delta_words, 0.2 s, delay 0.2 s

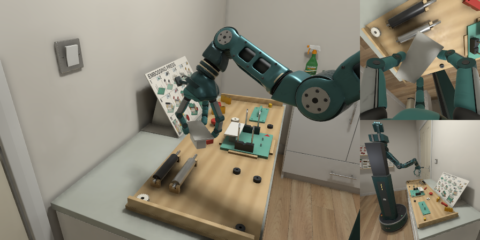R 57 328 660, 0 100 -1, 97 0 24, 76, tips 0 -42 154, 42 24 153, -42 24 153. Base. Camera 528, 0 42 91, 100 1 0

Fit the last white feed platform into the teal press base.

R right 0 close 15t500530490i484490497m515491497 B500500360
